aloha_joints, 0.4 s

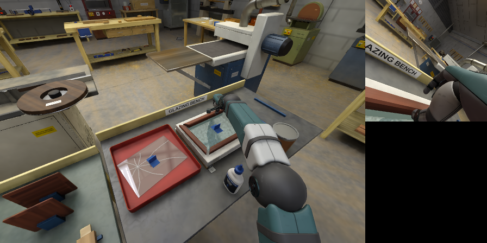R joints -58 54 49 22 -4, 484 706 114, 20 25 -95, 45 83 32, 25, tips 16 19 124, 15 74 125, 6 43 74. Torso joints 485. Base. Head 59 43. Camera -17 244 622, 38 62 -68, 85 -52 0
[-1.014, 0.942, 0.851, 0.377, -0.067, 0.26, 0.016, 0.019, 0.124, 0.015, 0.074, 0.125, 0.006, 0.043, 0.074, 0.485, 0.000, 0.000, 0.000, 1.024, 0.750]

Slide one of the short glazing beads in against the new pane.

[-0.962, 0.920, 0.903, 0.347, 0.203, 0.26, 0.016, 0.019, 0.124, 0.015, 0.074, 0.125, 0.006, 0.043, 0.074, 0.485, 0.000, 0.000, 0.000, 1.024, 0.750]
